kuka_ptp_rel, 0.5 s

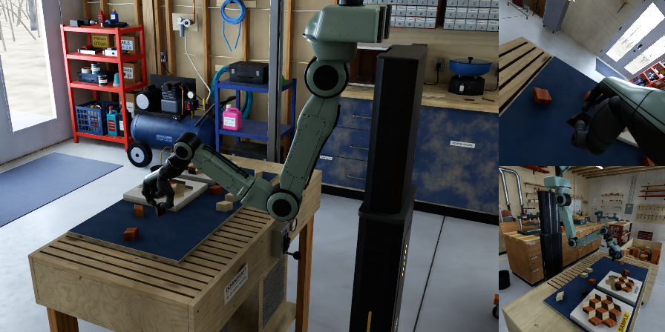R joints -12 10 113 -13 -89 19, 606 78 92, -2 1 -100, 98 -20 -2, 13, tips 22 33 129, 23 78 131, 8 53 76, -14 51 68. Torso joints 750. Base. Camera -304 1361 827, 39 -85 -36, -91 -41 0

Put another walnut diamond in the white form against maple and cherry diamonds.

PTP_REL {A1 21.88, A2 7.43, A3 -10.55, A4 27.22, A5 1.90, A6 -38.67}
GRIP(0.0)
